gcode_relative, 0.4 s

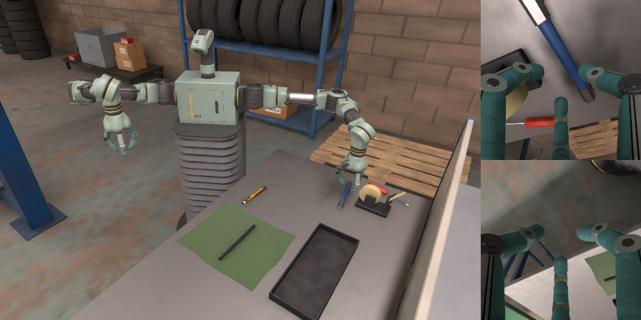R 464 -234 268, 0 0 -100, 0 100 0, 43, tips 0 -30 147, 26 15 146, -26 15 147. L 317 648 69, 0 -1 -100, -35 -94 0, 45, tips 0 31 146, 27 -15 147, -27 -15 147. Base. Camera 1394 345 854, -83 -12 -54, -14 99 -1

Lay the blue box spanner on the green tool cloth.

T1 G91 G1 X0.0 Y0.0 Z0.0 A0.0 B0.0 C0.0 S44.0
T2 G91 G1 X-2.1 Y-3.2 Z-38.2 A0.0 B0.1 C0.5 S37.0
T2 M100 (thumb) 0.0 -4.9 0.1
T2 M100 (index) -4.9 2.1 -0.1
T2 M100 (middle) 4.2 1.7 -0.2
